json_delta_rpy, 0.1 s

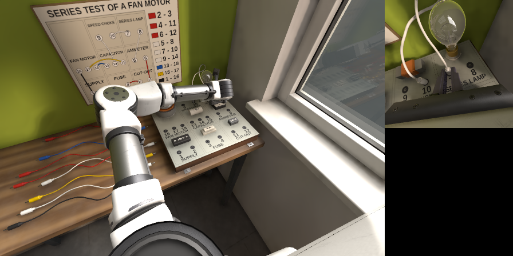R 848 -327 56, 74 -7 -67, -10 -100 0, 11. Base. Camera 242 -27 566, 63 -24 -74, -35 -94 0

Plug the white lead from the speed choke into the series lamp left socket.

{"arm": {"grip": 0.00}}
